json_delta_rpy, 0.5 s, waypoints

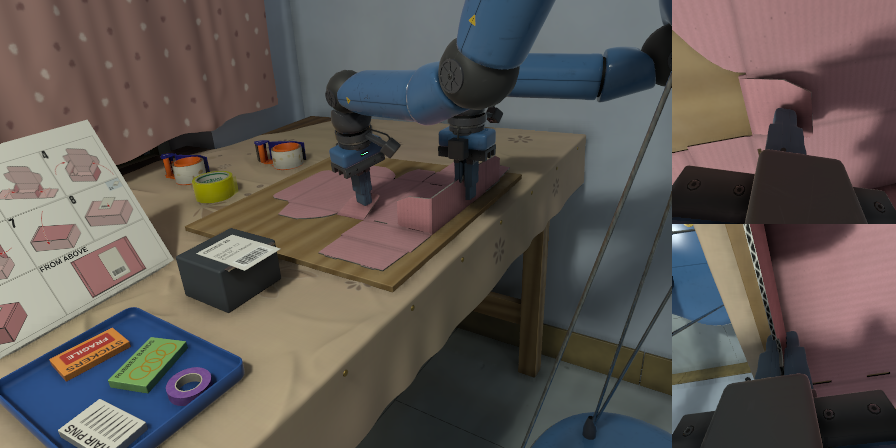R 395 -68 46, 1 1 -100, 100 7 1, 7. L 561 46 45, 8 -17 -98, -23 -96 15, 0. Base. Camera -93 785 434, 65 -64 -41, -73 -67 -11

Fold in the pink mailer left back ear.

{"right": {"position": {"x": -0.9, "y": -1.1, "z": -5.7}, "rotation": {"roll": -0.3, "pitch": 0.6, "yaw": 0.2}, "grip": 0.00}, "left": {"position": {"x": 0.6, "y": -6.4, "z": -15.6}, "rotation": {"roll": 3.3, "pitch": 0.3, "yaw": -3.6}}, "base": {"forward": 0.0, "left": -0.1, "turn_left": 0.0}}
